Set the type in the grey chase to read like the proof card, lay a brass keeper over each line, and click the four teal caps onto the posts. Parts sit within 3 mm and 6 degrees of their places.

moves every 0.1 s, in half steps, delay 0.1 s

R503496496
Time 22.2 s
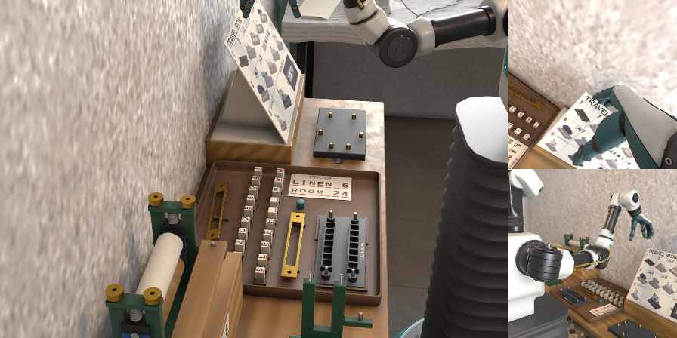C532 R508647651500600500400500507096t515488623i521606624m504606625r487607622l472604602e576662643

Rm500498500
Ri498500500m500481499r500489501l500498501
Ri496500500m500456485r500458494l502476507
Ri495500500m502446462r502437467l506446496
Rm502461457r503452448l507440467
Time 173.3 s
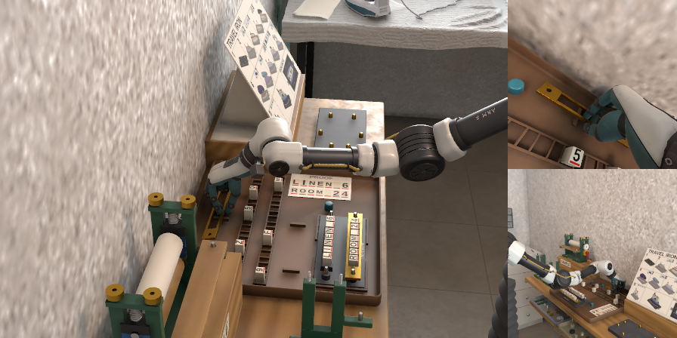C532 R480745598495600501402494517003t515537625i524555626m506556625r490540566l479539559e586701586

Rt502521491i498490496m499490495r500500497l501501497
Ri498489496m499489495r500500497l501501497
Rr500500497
Rr500500497l500500498
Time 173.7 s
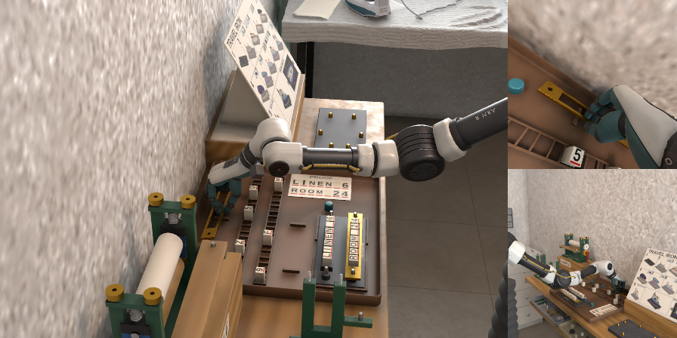C532 R479745598495600501402495517000t515539624i524555626m506555625r490540562l479540556e586701586

Rr500500497l500500498
hold
Rr500501498l500501498
hold
hold
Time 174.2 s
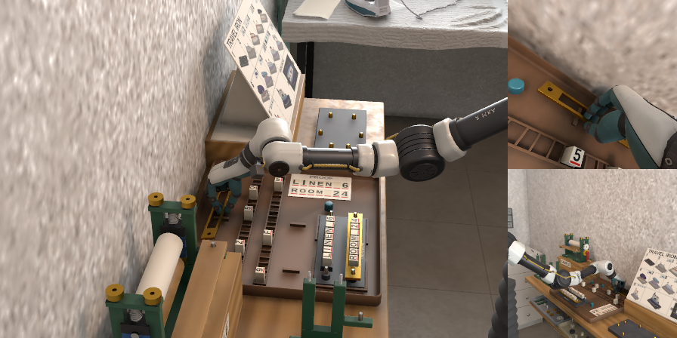C532 R479745598495600501402494517000t515539624i523554626m506554626r490541558l478541552e586701586

R504490500500500504500r500501498l500501499
R504488500499500512500
R506486499499498519500
R506486499498496522500i498489495r499502499
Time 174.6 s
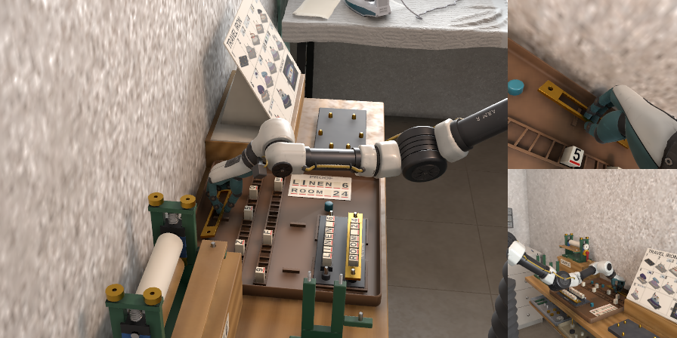C532 R479744598488599500402488517000t515539624i523554626m506554626r490542556l478542551e590704588

R507484501498496522500
R510484502497498520500
R513486504498498514500
R516490505498498510500
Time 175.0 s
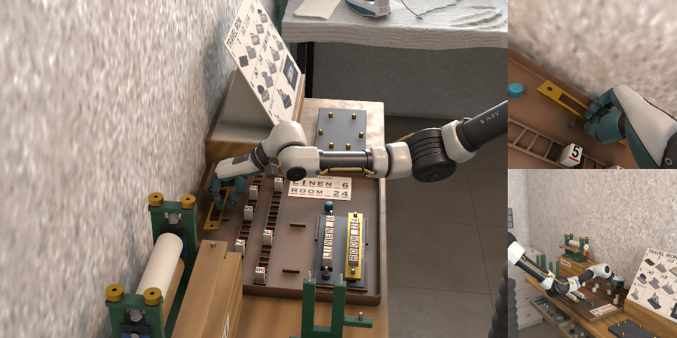C532 R480742598476597499404477516000t515539624i524553625m506554626r490543556l478542551e595707593

R515494503
R515496503
hold
hold
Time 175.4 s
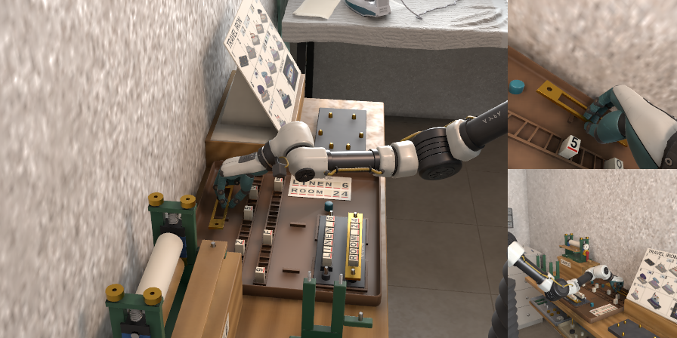C532 R483742599474596498405474515000t515539624i524553625m506554626r490543556l478542551e599708597

hold
R503500496504504500500
R503504496507506501500
R502506495510506502500
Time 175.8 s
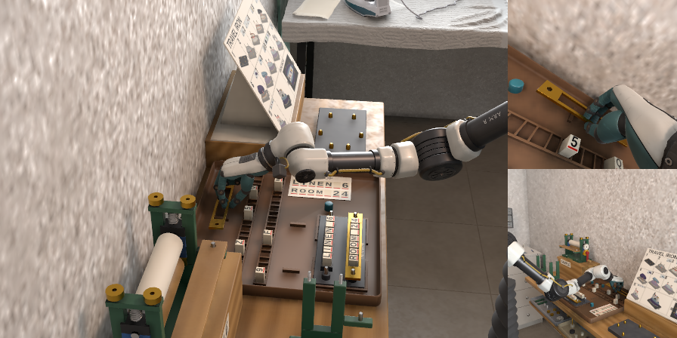C532 R482742599474596500405474516000t515539624i524553625m506554626r490543556l478542551e599709597

R503504496508504503500
R503504496
R502502499
R502498499
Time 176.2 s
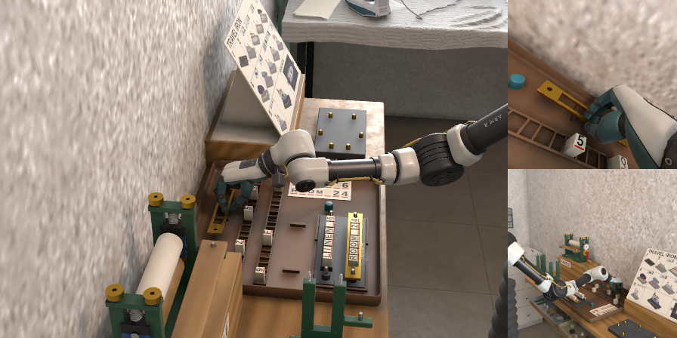C532 R482744599473596504405473517000t515538624i524553625m506554626r490543556l478542551e599710594

hold
hold
Rt501511496i498495498m500495497
R504494498t501500500i500499500m500499500
R506488499t500498500i500502500m500502500
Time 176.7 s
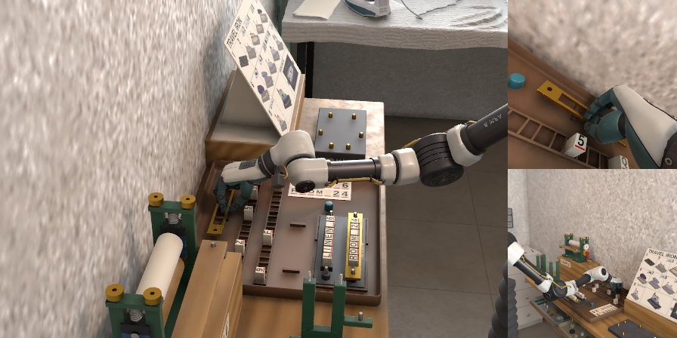C532 R482745599473596504405473517002t515538624i524554625m506555626r490543556l478542551e599710593

R506480499t500497500i500504500m500504500
R504474500t500491500i502514501m500512500r500499502l500499501
R502476499499502498500t500482500i500520500m500519500r501496503l500500503
R496482500499500489500t500485500r500499505l500499503
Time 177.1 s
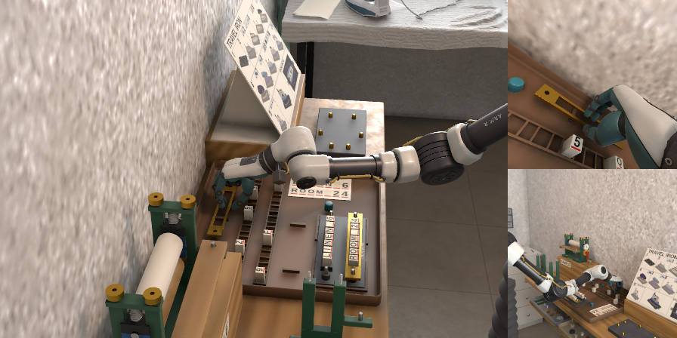C532 R483741599473596504405473517026t515527624i525568626m506567626r490541557l478541552e599710595

R489488501498498483500r500499503l501498506
R486492503497496477500r500501505
R488496502496496475500l500500503
R488494502497496477500r500501503l500500502
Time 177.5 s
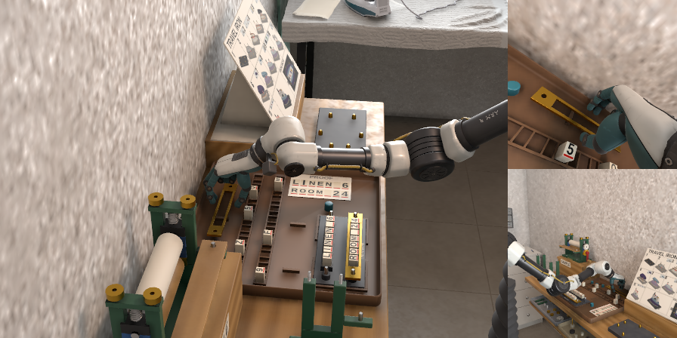C532 R480740599487599502402487516042t515518624i524576625m506575626r490541563l478540558e591704591

R489494501498496479500r500500502
R494492501499496485500
R499494498499498494500r500499501
Rr500499501
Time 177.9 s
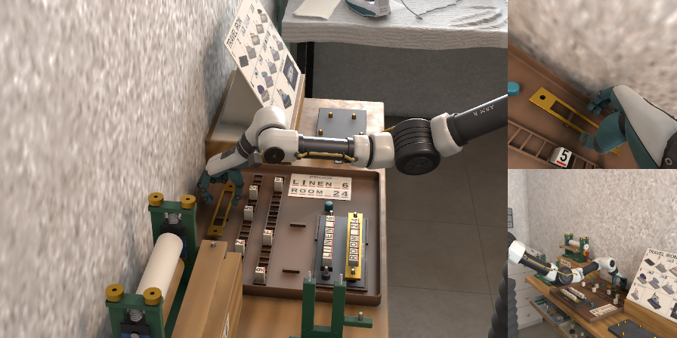C532 R479740600498600500401498514043t515518624i524576625m506575626r490541565l478539559e584697587

hold
hold
R506508499t500505500i500495500m500494499
R506520499500502500500
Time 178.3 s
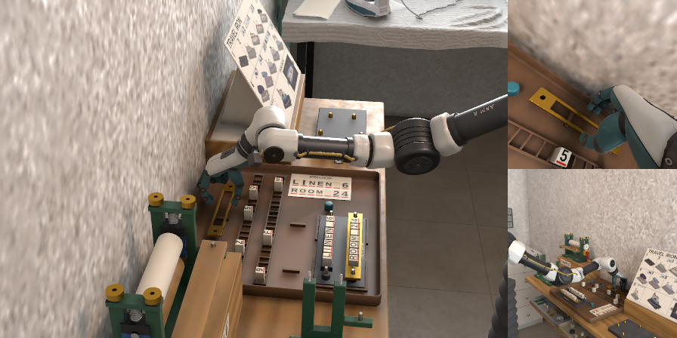C532 R479740600497600500401497514042t515518624i524575625m506575626r490540566l478539559e584697587

R506524499t500505500i500495500m500495500
R504516498t500504500i500495500m500496500
R504508498t500504500i500495500m500496500
R504502498t500501500i500498500m501500500
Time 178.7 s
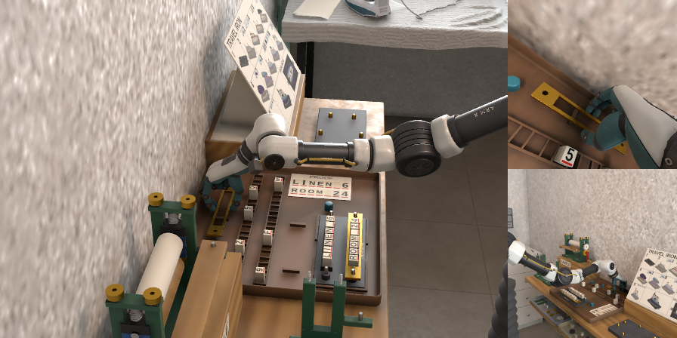C532 R479745600497600500401497515030t515524624i524569625m506569625r490540566l478539559e584698586

Rt501506499i499498499m500497499r500500499
R504498498t501514496i499494498m500493497r500500497l501500498
Rt502520494i499491497m499490496
Rt502518495i499491498r500500497l501501497
Rt502518495i499491498r500500497
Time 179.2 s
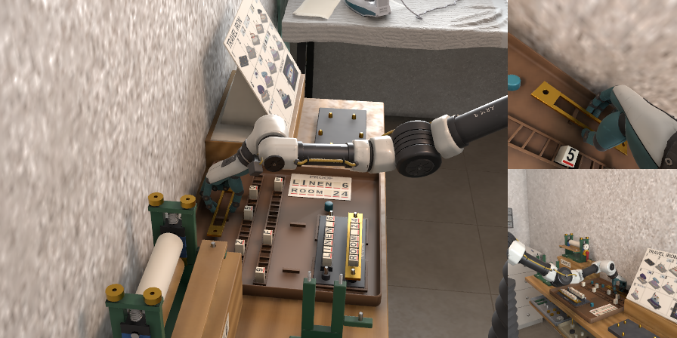C532 R479745599497600500401497515027t515526624i524568625m506568625r490540563l479539557e584698586

Rm500490497r500500497l500500498
Rr500500497l500500498
R504484498
R504464498t502519495r500501497l500501498
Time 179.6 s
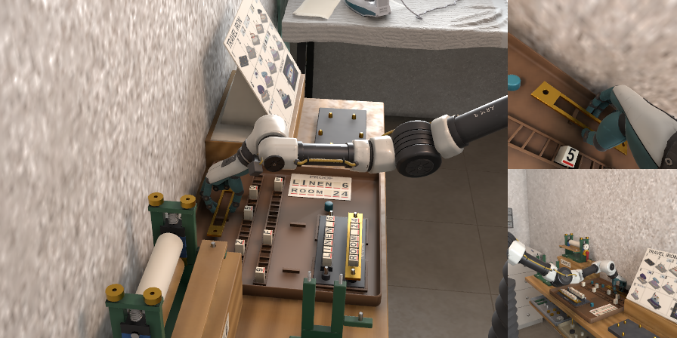C532 R479745599498600500401498515027t515526624i524568625m506568625r490540560l479540554e584698586

R504444498
R509436495l500501498
R518444491r500501498l500501498
R528456485
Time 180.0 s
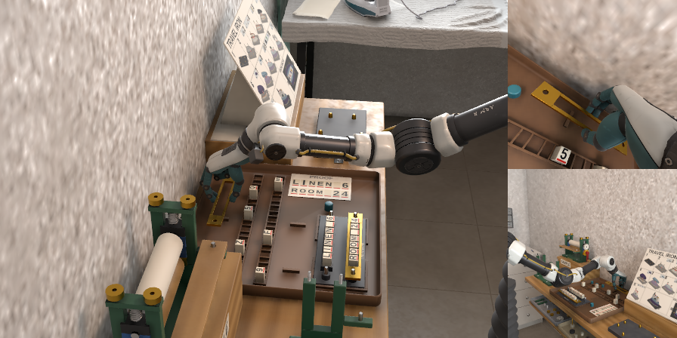C532 R480736599497600500401497515027t515526624i524568625m506568625r490541557l478541552e585698588

R543472475502500499500
R559482462r499502499
R576492451502500499500
R592494443
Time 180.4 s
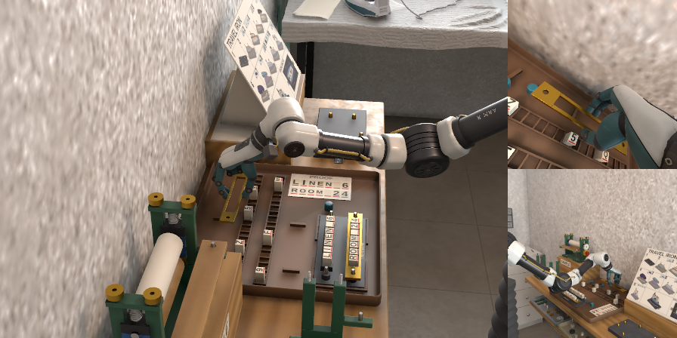C532 R489732593497600501401497515027t515526624i524568625m506568625r490543556l478542551e591703592

R602496436502498499500
R606496431504498500500
R606498431
R604498432504500498500
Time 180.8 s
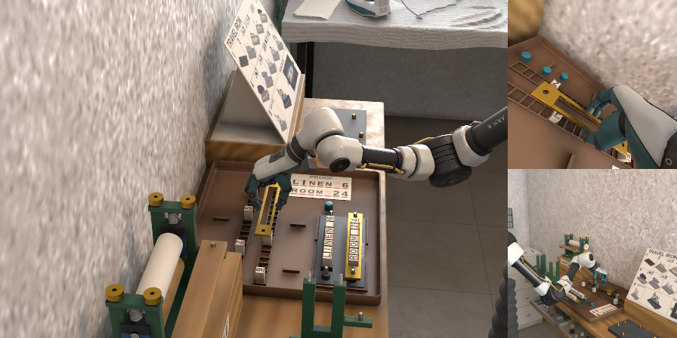C532 R510732580497600504401496514027t515526624i524568625m506568625r490543555l478542551e607715596

R603496433
R600496437
R589498442502500499500
R574502452
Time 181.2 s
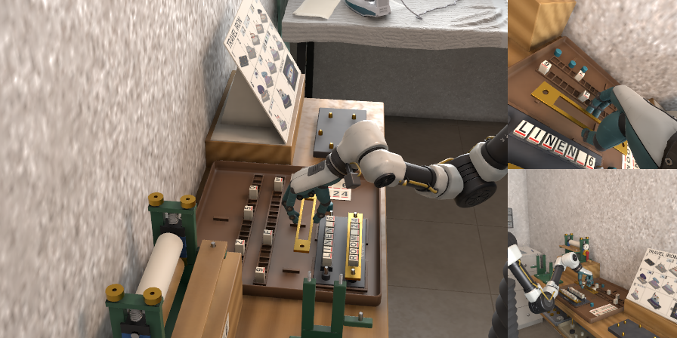C532 R528732569497600505401496514027t515526624i524568625m507568625r490543555l478542551e617722591

R553508463
R534516478501500497500
R517516489
hold
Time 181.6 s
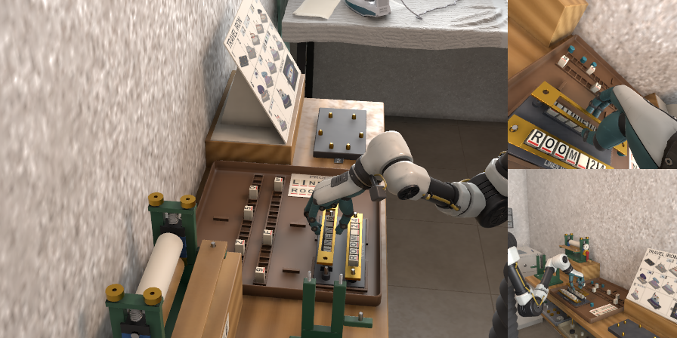C532 R537734563498600506401497514027t515526624i524568625m507568625r490543555l478542551e626728581

hold
hold
R503496496
hold
hold
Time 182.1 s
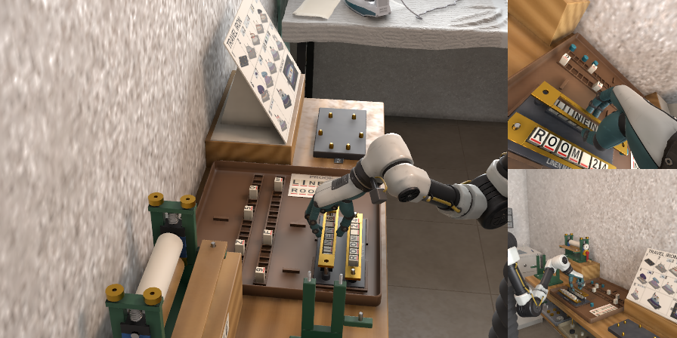C532 R537735563498600506401497514027t515526624i524568625m507568625r490543555l478542551e627728580

R501500497500498500500
R501504497
R502508499
R502508499
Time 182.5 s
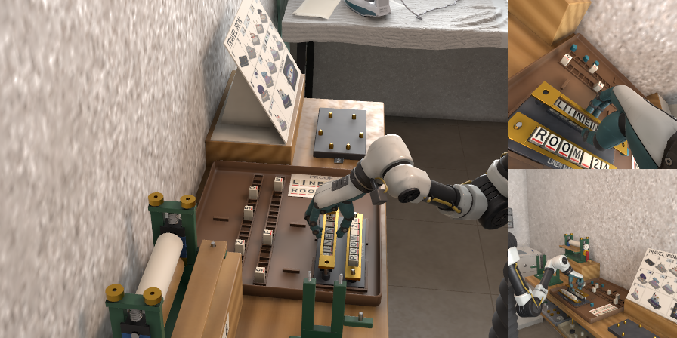C532 R537736563498600506401497513027t515526624i524568625m507568625r490543555l478542551e628728580

R502508499501500502500
R501508497
R501508497
R501508497
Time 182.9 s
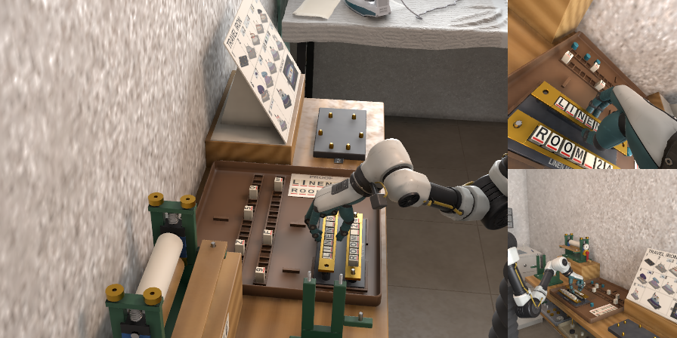C532 R537738563498600506401497513027t515526624i524568625m507568625r490543555l478542551e629729580

R501508497
R503510496
R504510498
R502506499
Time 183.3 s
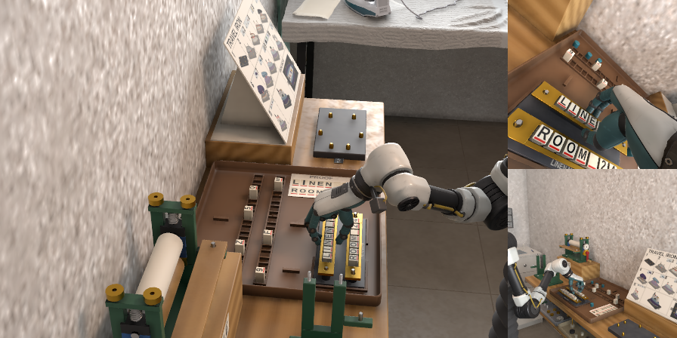C532 R537740563498600506401497513027t515526624i524568625m506568625r490543555l478542551e630729580

hold
R501498497
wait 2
Rt501514497i499493499m499493498
R501496497t500505499i500498499m500498499
R502492499t500499500i500501500m500501500
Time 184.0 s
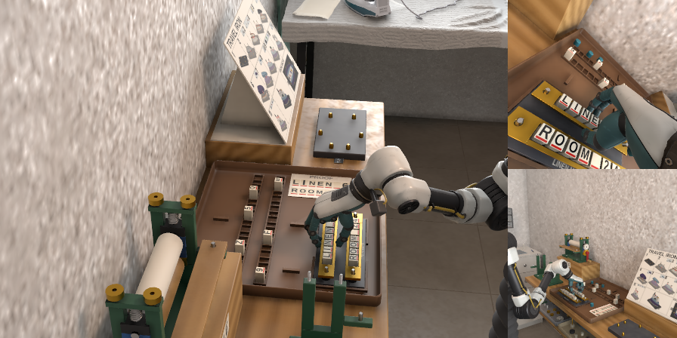C532 R537742563497600506401497513027t515526624i524568625m506568625r490543555l478542551e631729580

R502488499t500497500i500503500m500503500
R502474499m500502500
R501460502500502500500
R504458516500510500500m500501500r500499502l500499501
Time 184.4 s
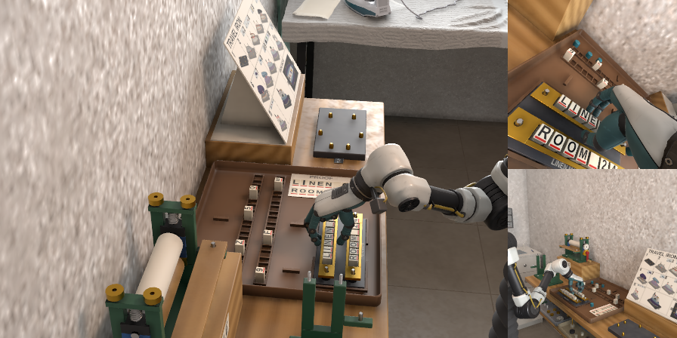C532 R537740563497600506401497513033t515523624i524570625m506570625r490543555l478542551e630729580

R503464532499516498500r500498506l501498505
R505472554497526499500i500501500m500501500r500499504l500499503
R507480569496534500500r500497504l501499505
R510490576496540500500t500499500r500498504l501499504
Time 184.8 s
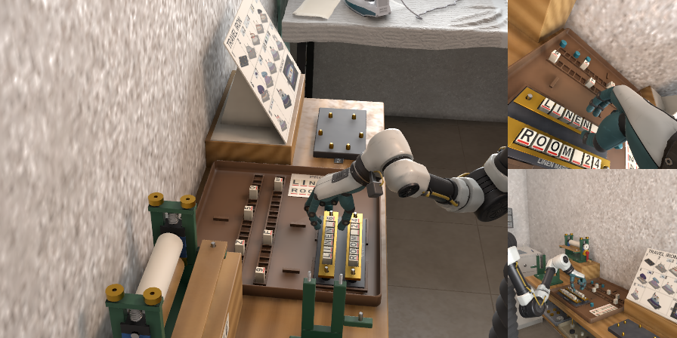C532 R538733569499600505403497523034t515522624i524571625m506572625r490542560l478540555e626726587

R509494574497542499500
R509496570497542499500r500500502l500500502
R508496568498542501500r500500502l500500501
R508500572498540501500
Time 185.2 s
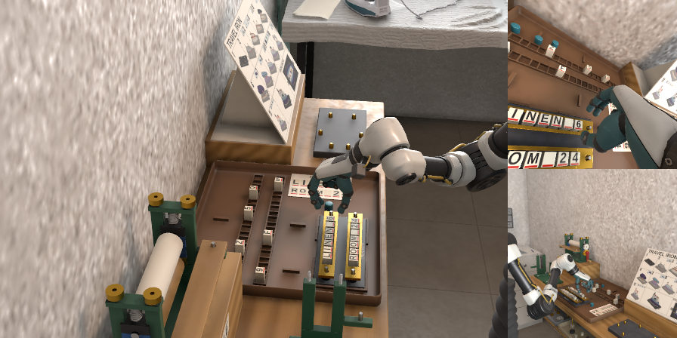C532 R540732585500600502415499552035t515522624i524572625m506572625r490540564l478539559e625716609

R507504573496538500500
R507512562496532500500r500501501
R506520546498524501500
R504528525500514500500
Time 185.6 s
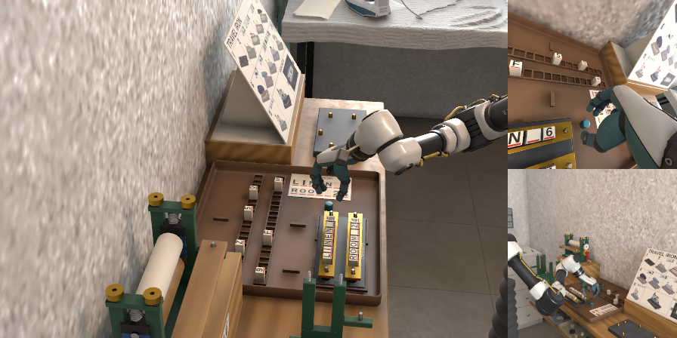C532 R541734599500600500430500571035t515522624i524572625m506572625r490540566l478539559e625703625

R502530508
R501522497500502500500
hold
hold
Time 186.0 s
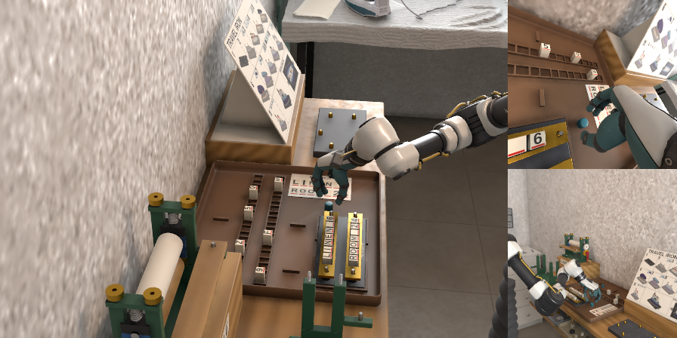C532 R541739601500600500433500574035t515522624i524572625m506572625r490540566l478539559e627705623

hold
hold
R499498498
R498498496
hold
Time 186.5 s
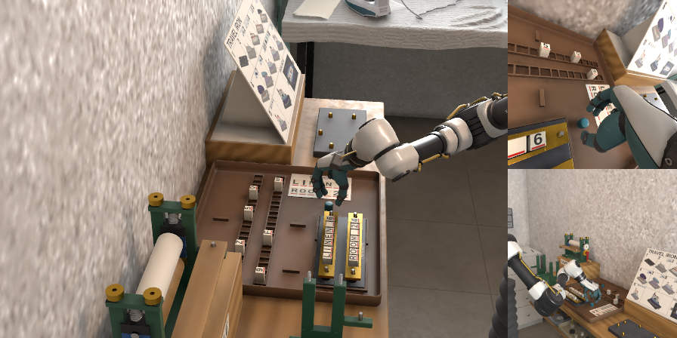C532 R541739601500600500433500574035t515522624i524572625m506572625r490540566l478539559e627706623

R498498496
hold
hold
R501498497
R501506497t500505500i500495500m500495500
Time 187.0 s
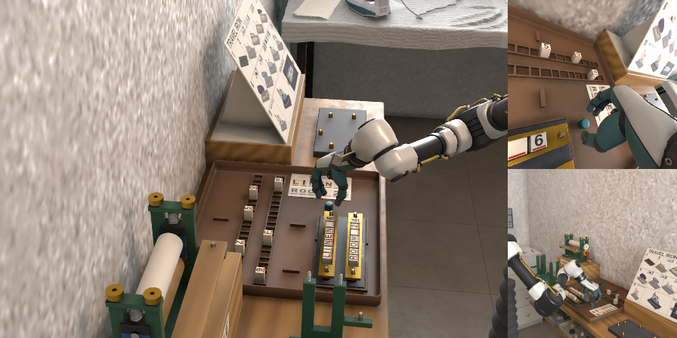C532 R541740601500600500433500574035t515522624i524572625m506572625r490540566l478539559e627706623

R499522498
R499526498i500495500m500495500
R499518498t500504500i500495500m500495500
R499508498i500495500m500495500
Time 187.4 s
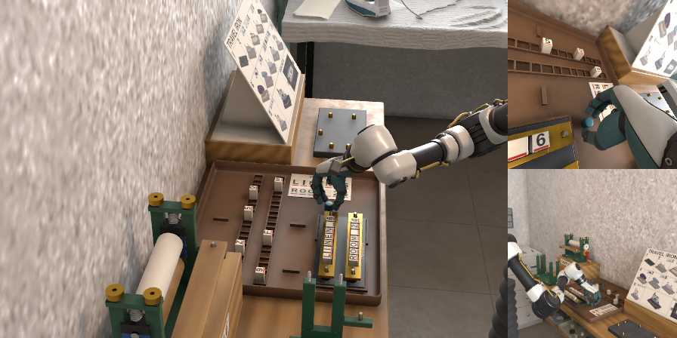C532 R541744601500600500433500574023t515527624i524565625m506565625r490540566l478539559e629709620

Rt500504500i500495500m500495500
Rt500504500i500495500m500495500
R501498497t500504500i500495500m500495500
Rt500499500i500495500m500499500
